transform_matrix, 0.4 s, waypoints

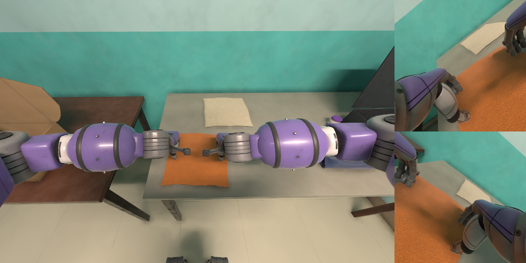R 463 -95 41, 1 0 -100, 100 -3 1, 50, tips 15 14 124, 21 79 125, 4 79 125, -13 79 122. L 471 92 42, 1 0 -100, -100 3 -1, 50, tips 15 -15 124, 21 -79 125, 4 -79 125, -13 -80 122. Base. Head 0 49. Camera 161 0 520, 66 0 -75, 0 -100 0
right matrix: 0.034 0.999 0.008 0.463 0.999 -0.034 -0.005 -0.095 -0.004 0.008 -1.000 0.041; gripper: 0.050; thumb: 0.015 0.014 0.124; index: 0.021 0.079 0.125; middle: 0.004 0.079 0.125; ring: -0.013 0.079 0.122
left matrix: -0.034 -0.999 0.010 0.471 -0.999 0.034 0.000 0.092 -0.001 -0.010 -1.000 0.042; gripper: 0.050; thumb: 0.015 -0.015 0.124; index: 0.021 -0.079 0.125; middle: 0.004 -0.079 0.125; ring: -0.013 -0.080 0.122
base: 0.000 0.000 0.000
head: 0.001 0.852

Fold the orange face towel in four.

right matrix: 0.045 0.999 0.007 0.463 0.999 -0.045 0.004 -0.094 0.004 0.007 -1.000 0.017; thumb: 0.015 0.015 0.124
left matrix: -0.047 -0.999 0.008 0.472 -0.999 0.047 0.000 0.091 0.000 -0.008 -1.000 0.017; thumb: 0.015 -0.014 0.124
